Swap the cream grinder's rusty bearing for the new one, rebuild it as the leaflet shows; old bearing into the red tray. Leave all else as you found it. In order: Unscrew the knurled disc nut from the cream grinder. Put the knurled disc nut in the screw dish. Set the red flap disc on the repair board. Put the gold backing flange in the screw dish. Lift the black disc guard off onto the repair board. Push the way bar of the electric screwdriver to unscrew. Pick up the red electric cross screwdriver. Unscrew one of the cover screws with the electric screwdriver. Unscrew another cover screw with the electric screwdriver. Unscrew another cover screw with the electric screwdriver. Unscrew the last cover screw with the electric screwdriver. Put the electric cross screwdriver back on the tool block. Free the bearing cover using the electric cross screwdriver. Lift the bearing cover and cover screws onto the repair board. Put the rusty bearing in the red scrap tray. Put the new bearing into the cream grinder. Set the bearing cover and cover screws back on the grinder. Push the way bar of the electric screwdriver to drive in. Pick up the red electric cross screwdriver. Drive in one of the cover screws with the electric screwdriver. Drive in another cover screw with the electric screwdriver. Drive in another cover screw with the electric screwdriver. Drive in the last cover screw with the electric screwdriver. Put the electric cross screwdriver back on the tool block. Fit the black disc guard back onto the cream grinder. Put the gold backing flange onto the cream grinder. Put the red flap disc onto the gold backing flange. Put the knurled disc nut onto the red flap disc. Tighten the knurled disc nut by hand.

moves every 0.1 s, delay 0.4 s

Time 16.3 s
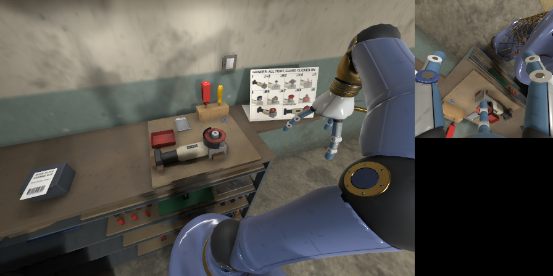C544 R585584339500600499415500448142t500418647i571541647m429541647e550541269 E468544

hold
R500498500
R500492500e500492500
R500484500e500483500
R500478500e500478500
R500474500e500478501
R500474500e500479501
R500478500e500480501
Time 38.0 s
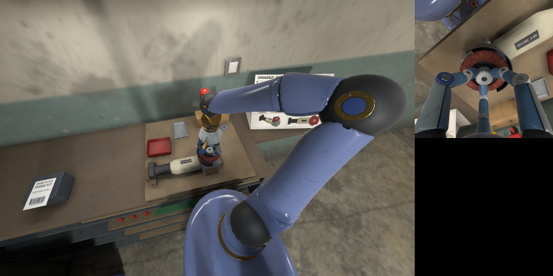C552 R503641345500600500414500551027t500479646i518512647m481510647e563544300 E486552

R500499497500441499500e518531523
R500499497500441500500i486487491m520493490
R500498498500442500500
R501498498500442500500e510530519
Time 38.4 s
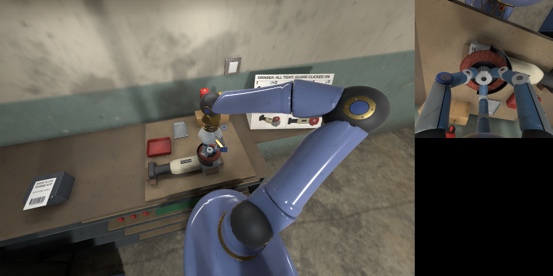C552 R503641345499600500403500478027t500478646i518511647m481510647e574557310 E486552

R501498498501441500500
R501498498501445500500e506529517
R501499498500466499500
hold
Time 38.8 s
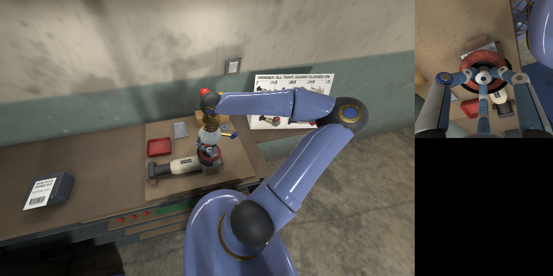C552 R503641345500600500455500411027t500477647i519510647m482510647e580570319 E486552

R501498499500498499500t500514494i485490492m517493491
hold
hold
R500500500500500500500
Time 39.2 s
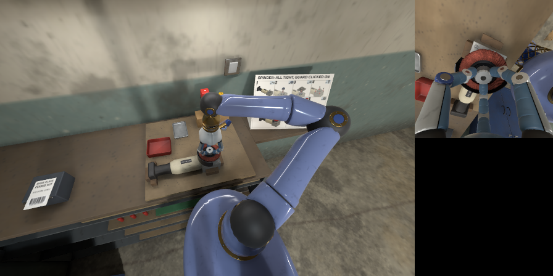C552 R503641344500600500516500401027t500477647i519510647m482510646e582578323 E486552

hold
R501499499
hold
R500500500
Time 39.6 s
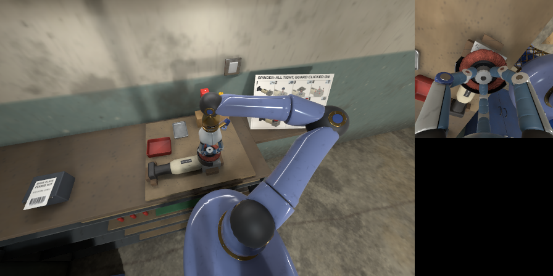C552 R503641345500600501518501402027t500477647i519510647m482510646e581578324 E486552

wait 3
Rm515492492
R501498499500503500500t500506498i492495497m508496497
R501498499499510500500t500499500i500500501m500501500
R501498499499528500500i501501500m499501500
R501498499500547500500t500499500i501501500m499501500e496477486
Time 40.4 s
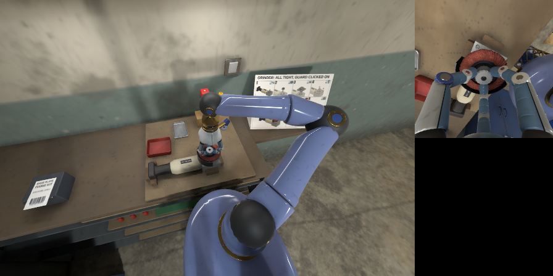C552 R502641345500600501517500402027t500478646i520510647m483510646e581578324 E486552

R501499499500556500500t500499499i502502499m498500499
R501500500499557500500t500498499i503502499m497500499
R500499500499557500500t500497499i504503499m495502499e489472481
R500499500500558501500t500497500i502502500m495502500
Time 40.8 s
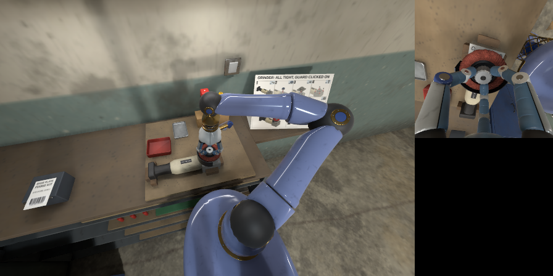C552 R503640344500600500467500406032t500474647i521511647m481512647e580572320 E486552

R500500500500558500500t500499500e485472480
R500500500499557500500m499500500
R499500501499557500500
R500500500500557500500m501500500e476474477
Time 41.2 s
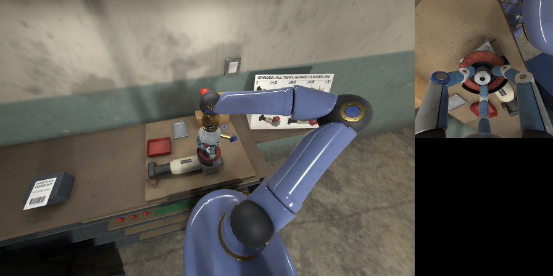C552 R503640344500600500411500454040t500472646i524513646m476514646e575559311 E486552

R500499500500557500500
R500499500500557501500
R500500501500557500500e470479478
R500500500500557500500
